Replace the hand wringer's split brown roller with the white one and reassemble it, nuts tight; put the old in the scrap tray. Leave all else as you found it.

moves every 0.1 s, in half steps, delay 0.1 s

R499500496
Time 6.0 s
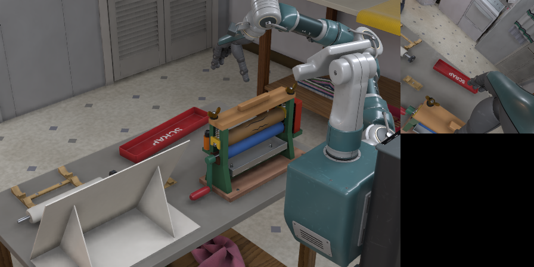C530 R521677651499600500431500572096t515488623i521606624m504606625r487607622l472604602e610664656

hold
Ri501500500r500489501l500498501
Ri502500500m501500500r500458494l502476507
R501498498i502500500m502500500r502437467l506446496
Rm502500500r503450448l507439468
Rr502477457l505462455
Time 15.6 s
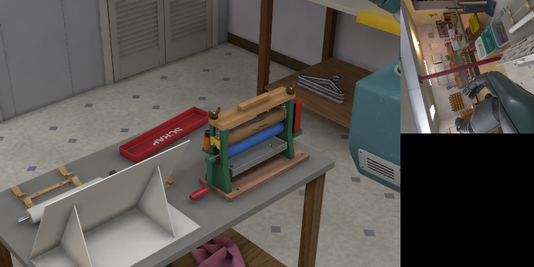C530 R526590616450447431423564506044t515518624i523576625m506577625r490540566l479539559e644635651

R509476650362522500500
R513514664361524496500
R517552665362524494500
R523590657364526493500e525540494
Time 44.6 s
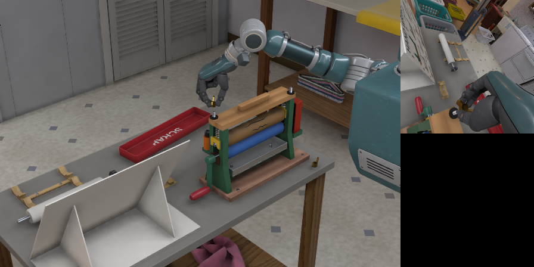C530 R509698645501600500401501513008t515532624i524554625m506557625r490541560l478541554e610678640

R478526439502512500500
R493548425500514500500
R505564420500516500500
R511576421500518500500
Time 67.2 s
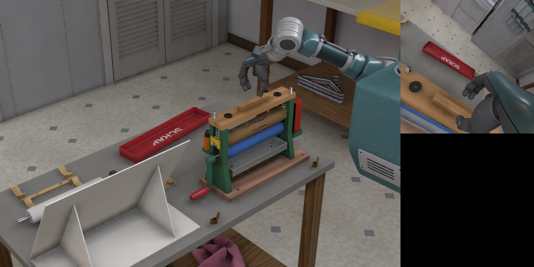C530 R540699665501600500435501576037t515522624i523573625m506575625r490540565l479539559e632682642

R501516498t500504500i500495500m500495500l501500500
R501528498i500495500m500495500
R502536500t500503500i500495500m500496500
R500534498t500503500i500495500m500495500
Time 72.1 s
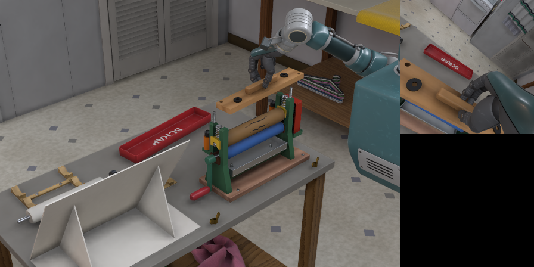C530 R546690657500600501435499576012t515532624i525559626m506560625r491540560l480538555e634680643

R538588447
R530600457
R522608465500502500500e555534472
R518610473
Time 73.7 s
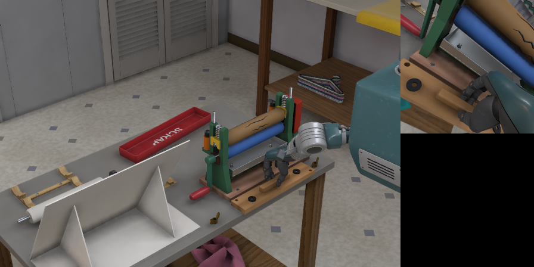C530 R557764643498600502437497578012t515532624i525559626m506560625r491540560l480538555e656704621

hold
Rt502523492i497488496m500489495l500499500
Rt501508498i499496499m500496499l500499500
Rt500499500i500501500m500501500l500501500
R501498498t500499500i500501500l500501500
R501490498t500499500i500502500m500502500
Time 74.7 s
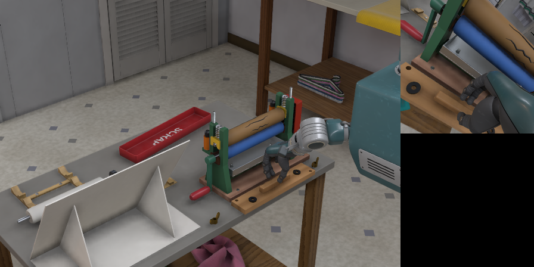C530 R557757643498600505432495574023t515527624i524565626m506565625r490540561l479538555e657702623

R486392485517440496500i499509500r500500502l500500502
R477390481520434497500r500500502e508426556
R468392479520432497500l500500502e495430553
R455396476522432497500r500500502
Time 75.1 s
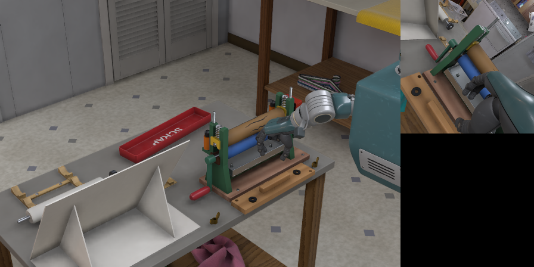C530 R553736641496599516408490539044t514517624i524576626m506576625r491540564l479538557e660690632

R442402475520432497500r500500502
R428412477520432497500l500501501
R419424481520432497500
R409438490522432497500
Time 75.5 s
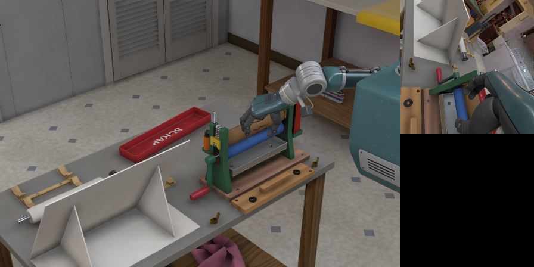C530 R538716637488596527401491485044t514517624i524576626m506576625r491540566l478539559e648678643

R405448499522432497500
R408464511520438497500
R420476516516446498500
R442488517512460499500
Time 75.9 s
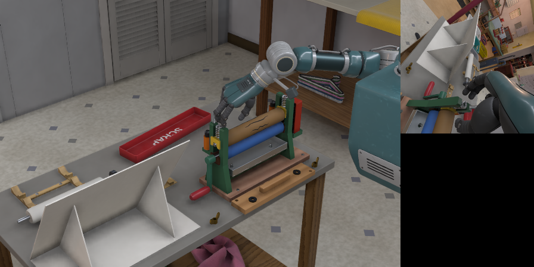C530 R521708639479593531415498448044t515517624i524576626m506576625r491540566l478539559e633673646

R464494511508474500500
R484498504504488501500
hold
hold
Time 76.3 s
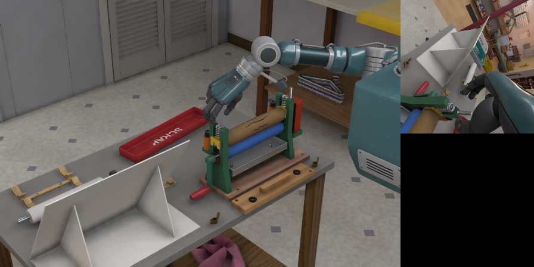C530 R514707641474591531424501435044t515517624i524576626m506577625r491540566l478539559e624671646

hold
hold
R500512498t500505500i500495500m500495500
R500526498
R501538498i500495500m500495500
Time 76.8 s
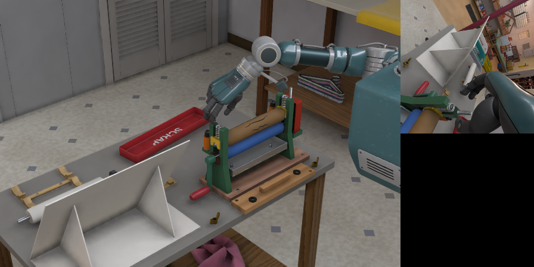C530 R515708641474591531424501435040t515519624i524574626m506574625r491540566l478539559e624672645

R501540498t500504500i500494500m500495500
R501534498i500494500m500495500
R500522498t500503500i500494500m500495500
R499512496t500504500i500494500m500495500
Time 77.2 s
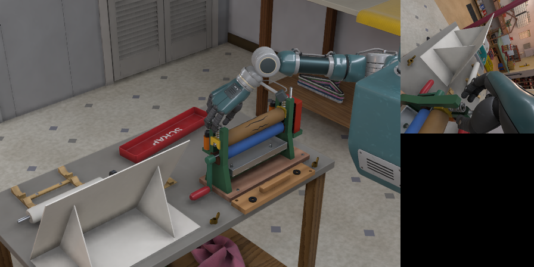C530 R515715642474591531424501435030t515523624i524568626m506568625r491540566l478539559e625675644

Ri500494500m500495500
Rt500504500i500494500m500495500
Rt500504500i500494500m500495500
Rt500504500i500494500m500495500
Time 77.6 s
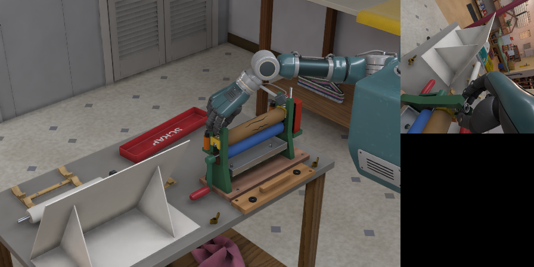C530 R515717641474591531424501435019t515527624i524560626m506562625r491540566l478539559e625676644

Rt500502500i500498499m500495500
Rt501502499i500497498m500499499
Rt501506498i499496498m500498498r499500498l501500498
Rr500500497
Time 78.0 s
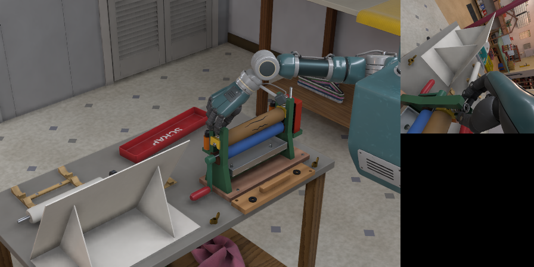C530 R514717641474591531424501435015t515529624i524558626m506559626r491540566l478539559e625676644

Rr500500497l501500497
R501498498i499496499r500500497
R501492498t500504500r500500497l500500498
R501480498l500501498
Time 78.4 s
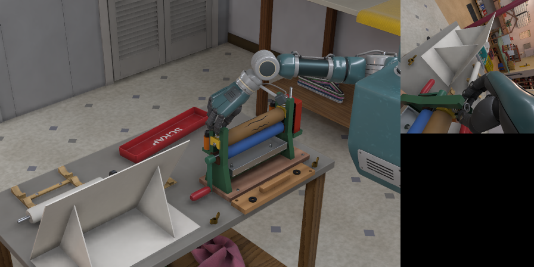C530 R515717641474591531424501435013t515530624i524558625m506559625r490540562l479539556e625676644

R500460498
R501440496r500501499l500501499
R509436496
R527454499e524472513
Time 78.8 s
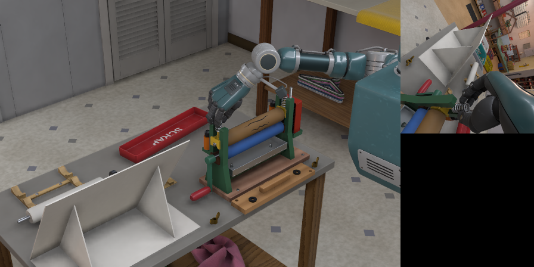C530 R515710642474591532424501435013t515530624i524557625m506559625r490540560l479540554e625673645

R552486495r499501499l500500499e550488508
R576518489e575500504
R579548472e579518494
R565572457
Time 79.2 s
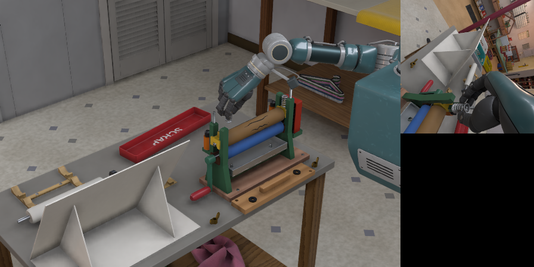C530 R524706641474591532424501435013t515530625i524557625m506559625r490541559l478541553e634670647

R543588442
R521598437
R505600439
R495604441
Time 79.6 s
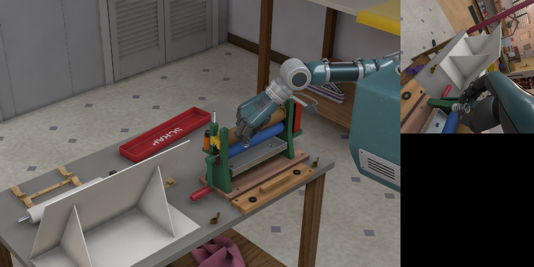C530 R534722631474591532424501435013t515530625i524557625m506559625r490541559l478541553e644677644

R491606449
R489608457
R493600471
R496586483
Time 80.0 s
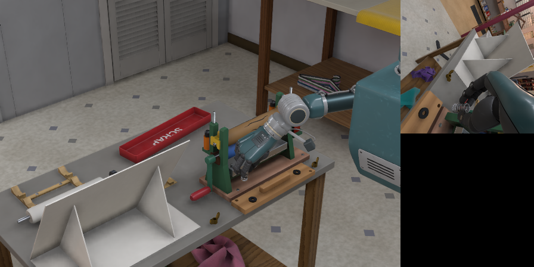C530 R533744621474591532424501435013t515530625i524557625m506559625r490541559l478541553e641688638

R498566492
R499546496
R500528498
hold
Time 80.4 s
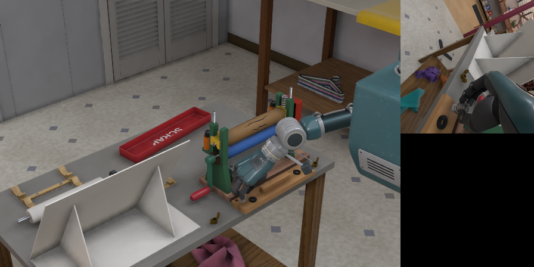C530 R532759619474591532424501435013t515530625i524557625m506559625r490541559l478541553e639695633

hold
Ri500498500
hold
Rt501504499i500499500m500499500
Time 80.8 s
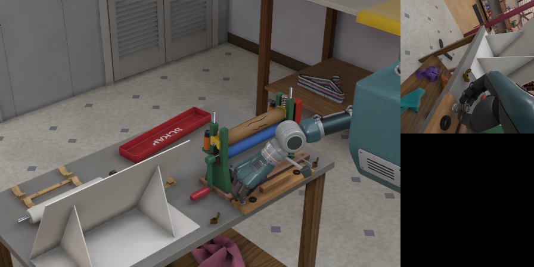C530 R532760619474591532424501435013t514530624i524556625m506559625r490541559l478541553e639695633

Rt500501500
R499498496t500499500i500500499m500501500
Rt500498500i500501500
R499496496t500498500i500503500m500502500
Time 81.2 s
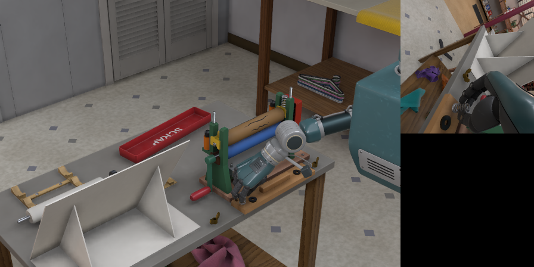C530 R532760619474591532424501435014t514529625i524557625m506560625r490541559l478541553e639695633

R500488498t500497500i500503500m500503500
R502476500t500495500i500508500m500506500r500500501l500500501
R503458505500500498500t501491500i500514500m500511500r500500503l500499504
R510444514t501490500i500516500m500513500r500500504
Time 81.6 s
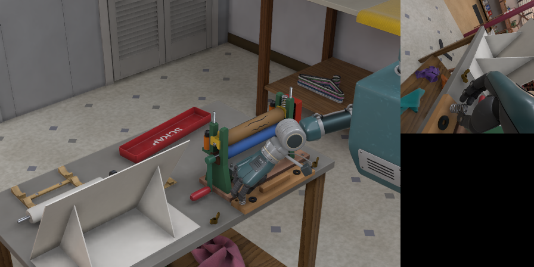C530 R532758619474591532424501435021t514526625i524561625m506563625r490541559l478541553e640694634

R523436533497500497500t501494500i500511500l501499504
R538434550495500495500r500500502
R550434566492500494500r500500502
R558434572492500494500l500500501
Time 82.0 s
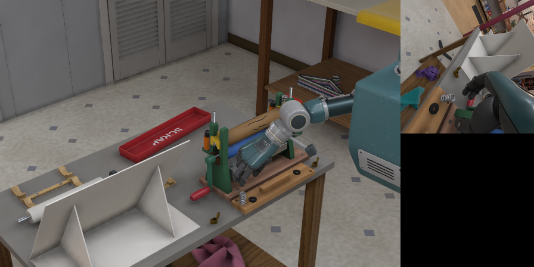C530 R538744627476593529424501435044t515517625i524576626m506576625r490541564l479539558e647683640

R560436574492500494500
R562438573492500494500r500499501
R564440573492500494500
R564442574494500493500r500499501
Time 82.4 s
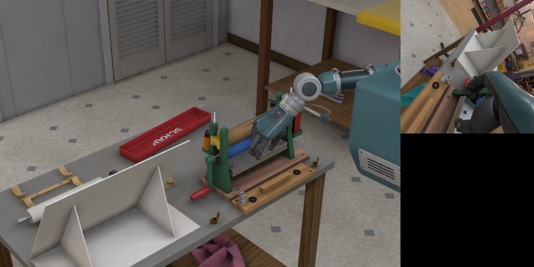C530 R549733641480595525424501435044t515517625i524576626m506576625r490541565l478539559e655675643

R563444577494500491500e538454505
R561444579492500492500
R558444580492500494500
R552444582492500494500
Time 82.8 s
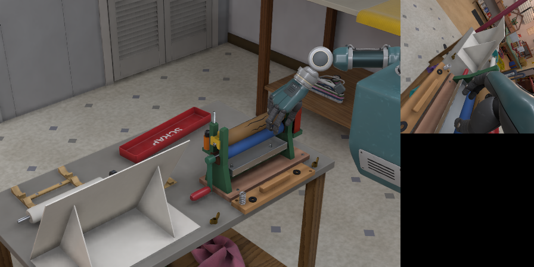C530 R562722656484597519424501435044t515517625i524576626m506576625r490540566l478539559e663666643

R541444589494500493500
R527448592494500493500
R504458588494500493500
R482468575494500493500
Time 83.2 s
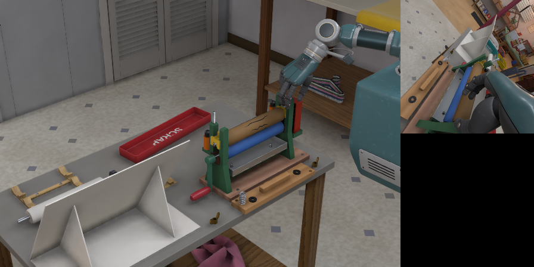C530 R571711674488598514424500435044t515517625i524576626m506576625r490540566l478539559e662662645

R472480551497500495500
R476490527499500496500
R487496507
hold
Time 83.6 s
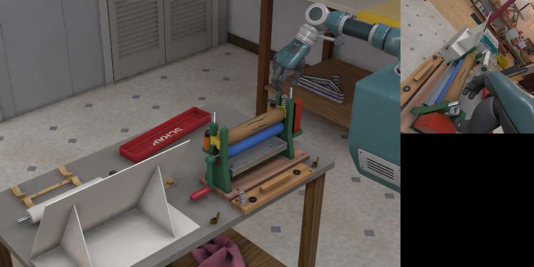C530 R567706686491599510424500434044t515517625i524576626m506576625r490540566l478539559e649662648

hold
hold
hold
R498512499t500506500i500494500m500495500
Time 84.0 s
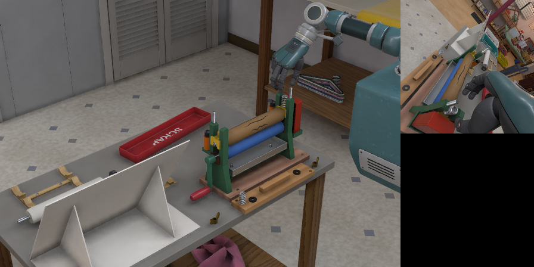C530 R567706686491599511424500435044t515517625i524576626m506576625r490540566l478539559e649662648

R498526499
R500538498i500494500m500495500e492508500
R500538498500500500500t500505500i500494500m500495500
R501532498t500505500i500494500m500495500
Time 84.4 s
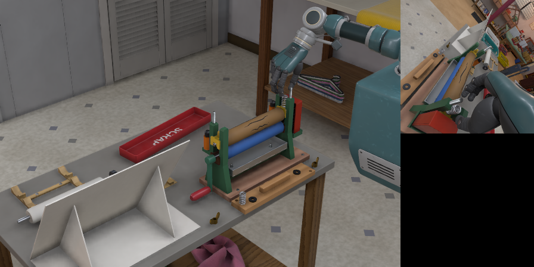C530 R566711687491599511424500434034t515522625i524571626m506571625r490540566l478539559e648663648

R500524498t500505500i500494500m500495500
Rt499505500i500494500m500495500
R499502496t499505500i500494500m500495500
Rt500505500i500494500m500495500
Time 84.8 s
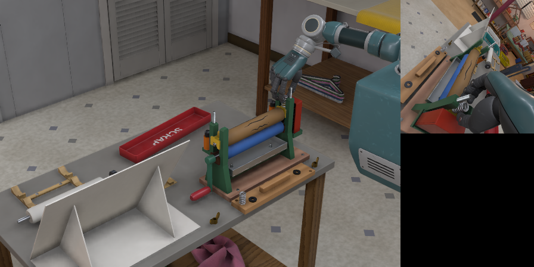C530 R566716687491599510424500434021t515528625i524563626m506565625r490540566l478539559e647665648

R501498496t500506500i500494500m500495500
Rt500501499i500498499m500495500
Rt500504499i499497499m500499500
Rt501508497i499495498m500498498r500500498l501500499
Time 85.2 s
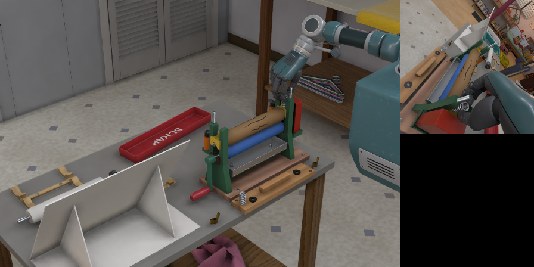C530 R566716687491599511425500434014t514531625i525559626m506560626r490540566l478539559e648665648

Rr500500497l501500497
Rt502507498
Rt502506499r500500497l500500498
Rr500500497l500500498
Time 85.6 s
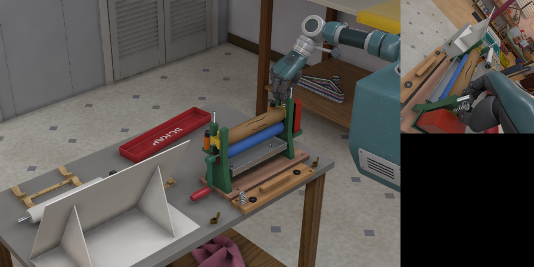C530 R566716687491599510425500434013t514532624i525559626m506561625r490540563l479539557e648665648

R501492496l500501498
R501480498
R499458496r500501499l500501499
R497436495
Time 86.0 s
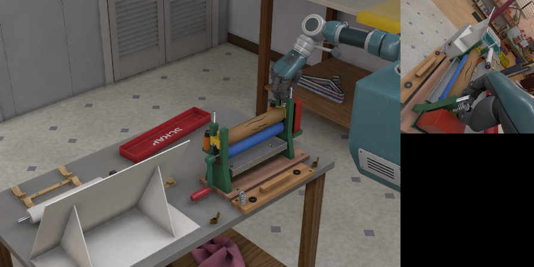C530 R566715687491599511425500434013t514532624i525559626m506560625r490540560l478540555e648664648

R478432479
R451448453t503506498i498494498r500501499
R438476433
R447498431e490504501
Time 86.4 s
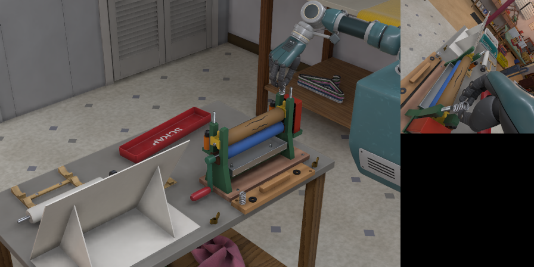C530 R560703681491599511424500435013t515532624i524559626m506560624r490541559l478541554e646661649

R480518439e512508497
R515536453e533510494
R543556466
R562572478
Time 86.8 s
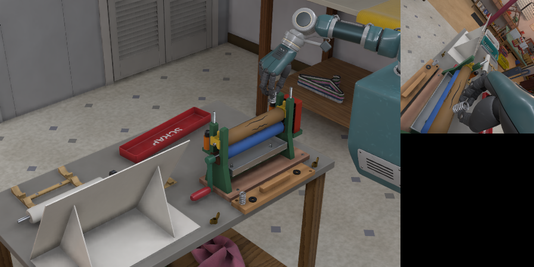C530 R556706672492599511425501434013t515531624i524559626m506560624r490542559l478541554e649662648

R572584484
R573590486
R565594488
R557598488
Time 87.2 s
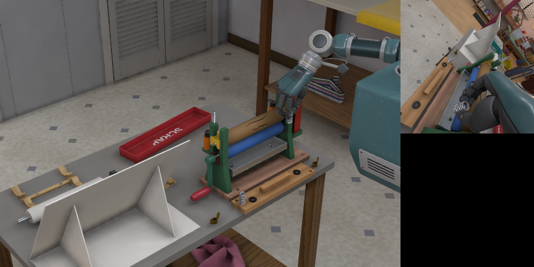C530 R570722668491599511424501434013t515531624i524559626m506560624r490542559l478541554e661666644

R546604486t501507499e523520484
R535608485
R522600488
R510584491
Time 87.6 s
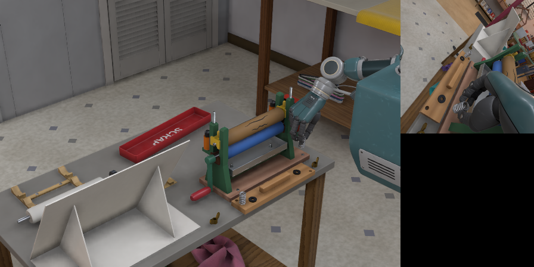C530 R580743666491599511425500434013t515531625i524559626m506560624r490541559l478541554e667670640

R505564495
R501544496
R501526498
hold
